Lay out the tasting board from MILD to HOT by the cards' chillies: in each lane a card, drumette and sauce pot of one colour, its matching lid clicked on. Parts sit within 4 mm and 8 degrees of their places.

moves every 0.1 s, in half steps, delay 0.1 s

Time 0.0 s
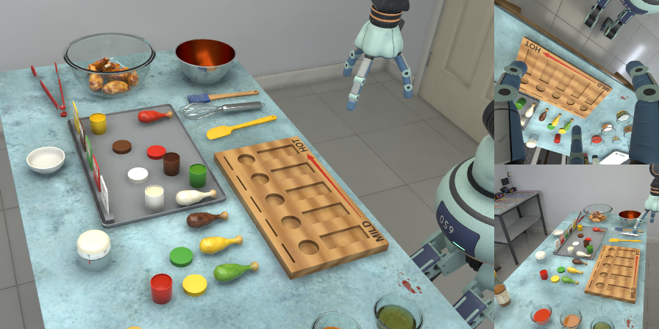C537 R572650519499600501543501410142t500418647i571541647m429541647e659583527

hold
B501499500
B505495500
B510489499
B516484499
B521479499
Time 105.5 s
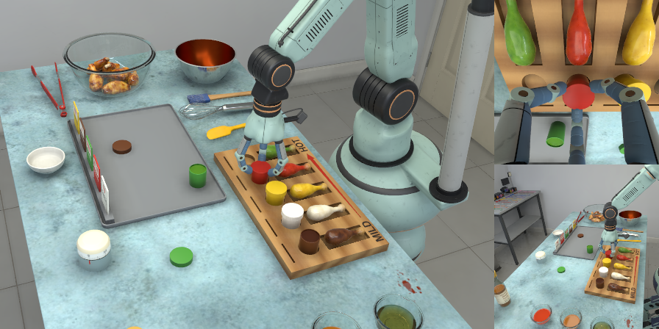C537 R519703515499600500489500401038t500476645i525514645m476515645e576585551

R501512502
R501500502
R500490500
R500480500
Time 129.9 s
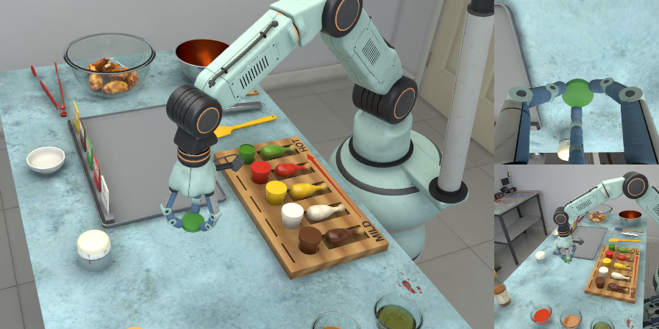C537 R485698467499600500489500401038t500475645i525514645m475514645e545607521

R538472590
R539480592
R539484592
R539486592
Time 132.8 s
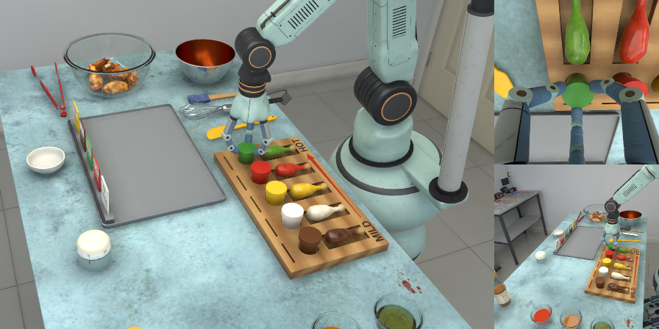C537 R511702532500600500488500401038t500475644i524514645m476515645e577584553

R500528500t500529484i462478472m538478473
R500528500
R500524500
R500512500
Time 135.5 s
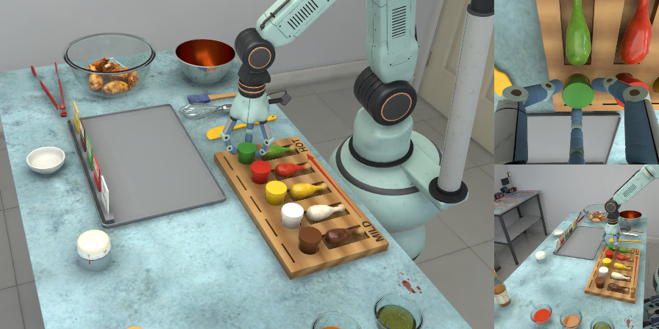C537 R511702533500600500488500401050t500468645i529516646m471517646e577585553

Rt500498501
Rt500499500m499500500
R500496500t500499500
R498480501
R488464503t500506500i495497500m505497500
R457460511499500503500t500512500i490494500m510494500
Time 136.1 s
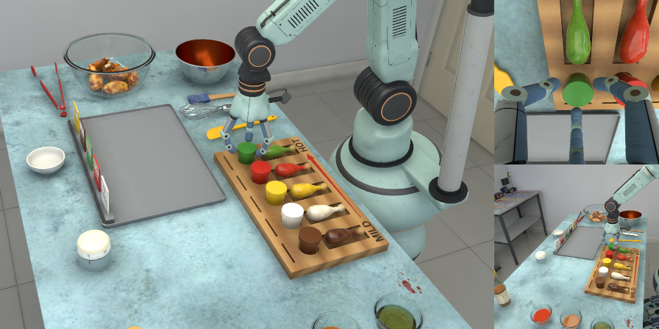C537 R511700533500600500488500401054t500465647i531517646m469517646e578584553

R424466519498500505500t500512500i490494500m510494500
R406476524497500508500t500502500i498499500m502499500
R402482524497500508500t500509496i488493495m512493495
R400486524497500510500t500503500i496498500m504498500
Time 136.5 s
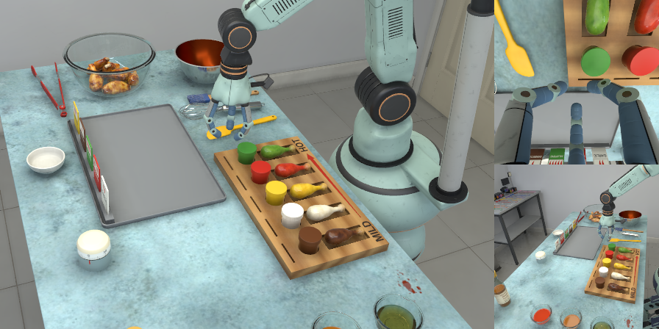C537 R497693536497600498488498401034t500476647i522512647m478512647e573585552

R398490525497500510500t500512496i486492494m515492494
R400490524497500510500t500520490i476486485m524486485
R398490525495500510500t500503499i496498498m504497498
R399488527495500510500t500492504i509505505m490506505
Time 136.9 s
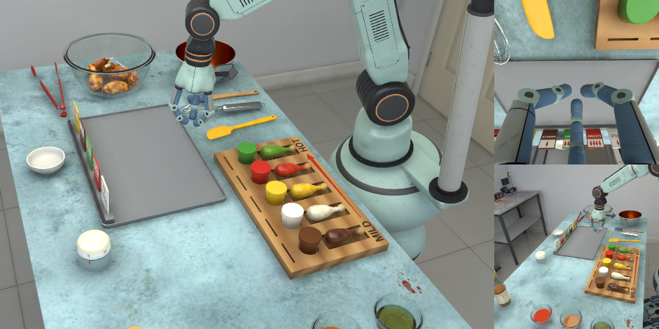C537 R475690542491599496489495401006t500487642i509505641m491505641e559590551

R403488525497500510500
R402490524497500510500i509506505m491506505
R398490525497500510500
R398490525497500510500
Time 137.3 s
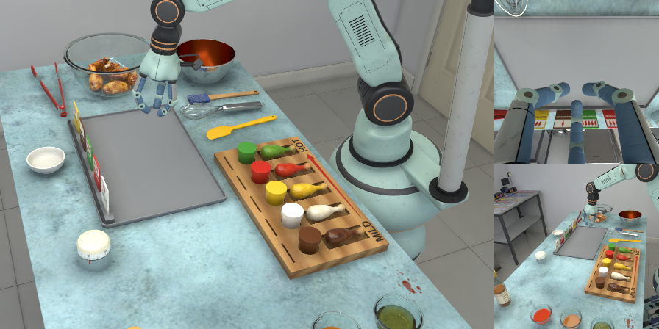C537 R453688548485599493489491401023t500480646i517509646m483510646e545597553

R399490527495500510500
R400488524495502510500
R400488524497502510500
R402490524497500510500
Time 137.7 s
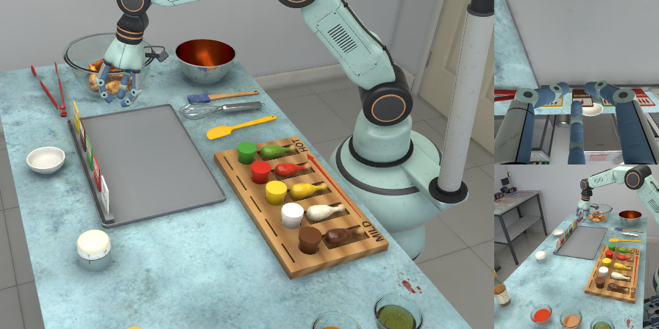C537 R431685553479597490489488401026t500479646i518511646m482511646e530608556

R408490523497500508500
R427492518497500508500
R449494512
R474496506
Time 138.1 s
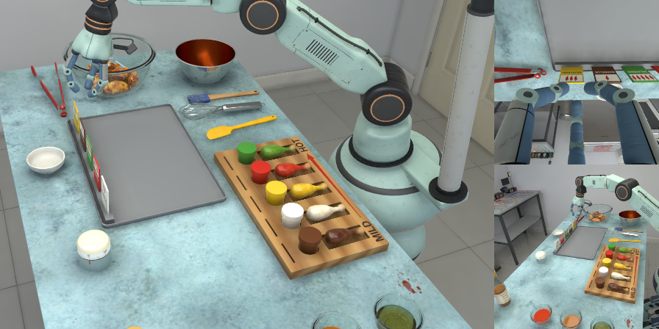C537 R412683558474596489490486402026t500479646i518511646m482511646e515627561

R492500501499500503500
hold
R500498500
hold
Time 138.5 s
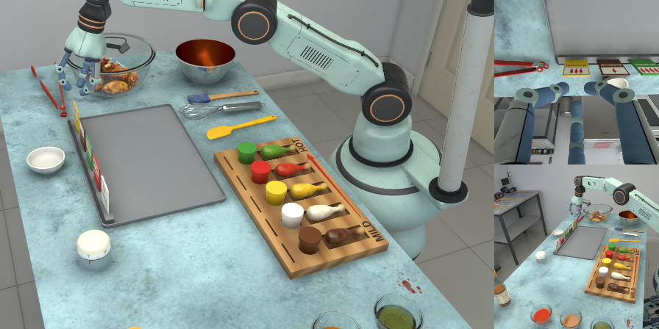C537 R408683559473595488490485402026t500479646i518511646m482511646e512632562

hold
R497514499
R495530498
R493542498
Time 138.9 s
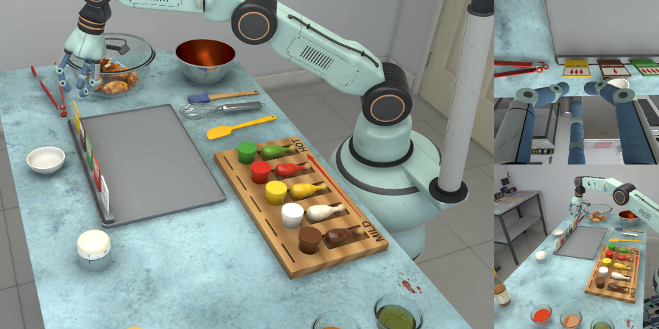C537 R408685559473595488490485402026t500479646i518511646m482511646e512632562

R493546498
R495542498501498502500
R497536497t500504500i496498500m504498500
R497530499500500500500
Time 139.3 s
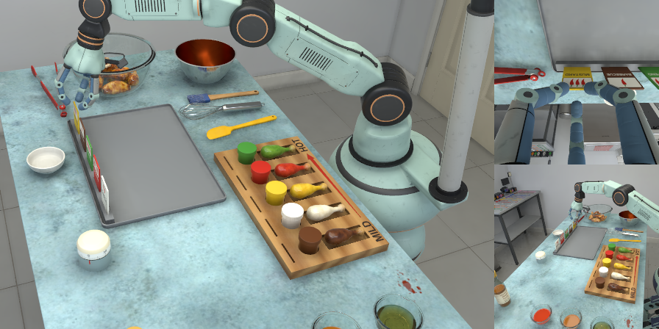C537 R407694558472595488491485402026t500479646i518511646m482510646e511633561

R498528501t500504500m504498500
R500516500t500504500i496497500m504497500
Rt500504500i496497500m504497500
Rt500504500m504497500
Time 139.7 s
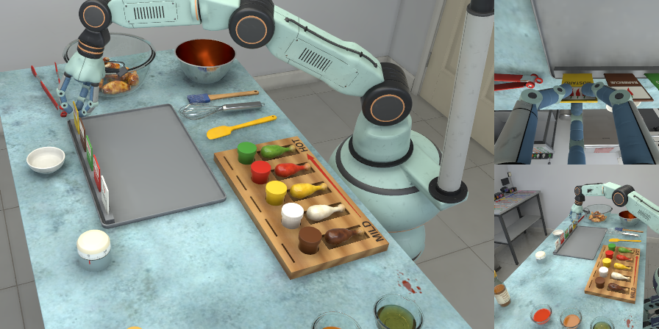C537 R406699558472595488491485402015t500485646i514508647m486508647e511634561

Rt500504500i496498500m505498500
Rt500504500i496498500m505498500
Rt500504500i496498500m505497500
Rt500505500i495497500m500500499
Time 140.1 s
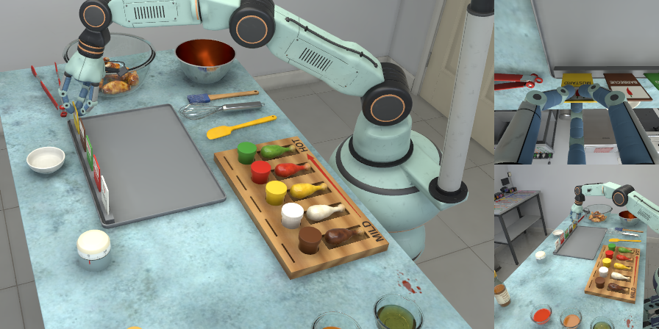C537 R407699558472595488491485402007t500489647i510506647m490506648e511634561

Rt500505500i495497500
Rt500506499i494497499
Rt500503498i495498497m508495497
R500496500t500507495i490494492m515491493
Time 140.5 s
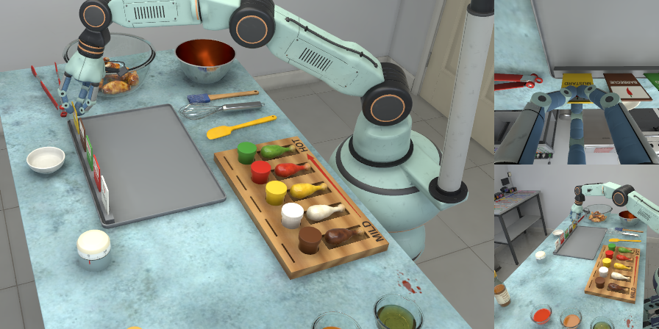C537 R407699558472595488491485402003t500492647i507504648m488507647e511634561

R500478500t500511492i484491488m520488488
R500454500t500512493m520489488
R503424497
R512404493
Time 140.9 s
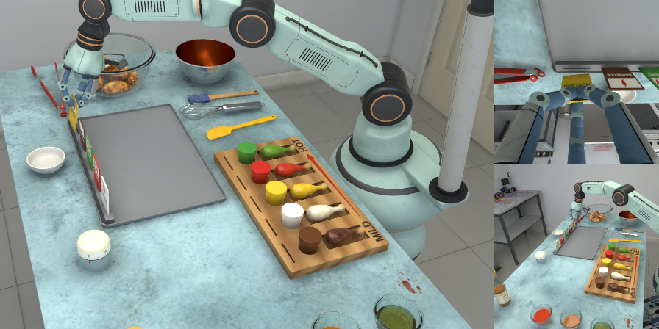C537 R407692558472595488491485402000t500493646i506502646m492505647e511634561

R531404481501500497500
R552418469
R571442457500500496500
R588464450502500495500
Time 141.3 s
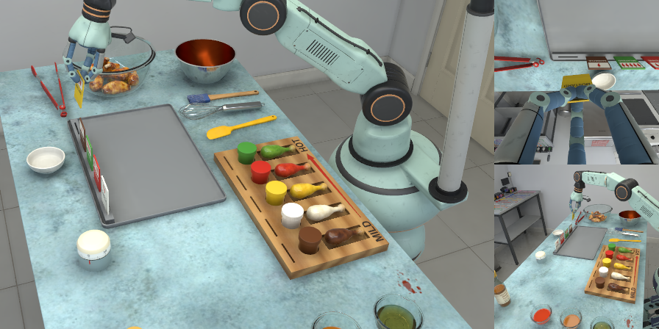C537 R415672553473596488491485402000t500493646i506502646m492505647e516625559

R593488446502500495500
R595500446502500495500
R596508443502500493500
R595510446502500493500
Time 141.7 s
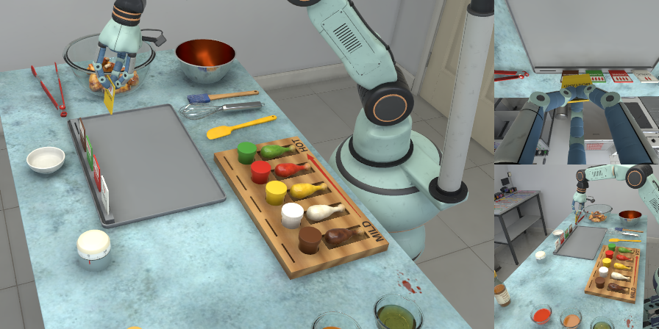C537 R435670541476597490490487401000t500493646i506502646m492505647e535604553

R595510446503500492500
R593510446
R593510446502500493500
R593510446502500493500
